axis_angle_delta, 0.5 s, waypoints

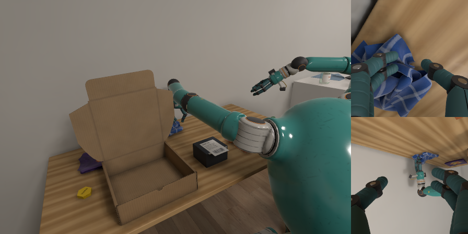R 497 -85 1033, 51 66 -56, -79 61 0, 70, tips 0 -44 146, 12 43 146, -12 43 146. L 722 299 845, 6 -6 -100, -68 -73 0, 36, tips 0 27 145, 12 -26 147, -12 -26 147. Base. Camera -398 628 1362, 89 -25 -39, -30 -95 -9

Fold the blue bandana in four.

right gripper: 7.0; thumb: 0.0 0.0 0.0; index: 0.0 0.0 0.0; middle: 0.0 0.0 0.0
left position: 0.2 -0.2 -2.5; rotation: 0.87 0.01 -0.50 0.8; gripper: 3.6; thumb: 0.0 0.0 0.0; index: 0.0 0.0 0.0; middle: 0.0 0.0 0.0
